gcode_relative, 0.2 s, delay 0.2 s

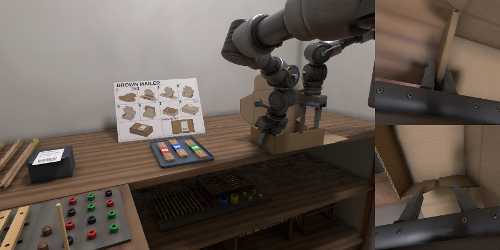R 563 -241 82, 1 0 -100, 100 -5 1, 61. L 582 -5 33, 46 -4 -89, -5 -100 2, 11. Base. Camera -121 651 362, 88 -40 -26, -43 -90 -4

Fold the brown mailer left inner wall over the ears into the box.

T1 G91 G1 X0.0 Y0.0 Z0.0 A0.0 B0.0 C0.0 S62.3
T2 G91 G1 X0.2 Y1.1 Z-8.4 A0.0 B0.0 C0.0 S0.4
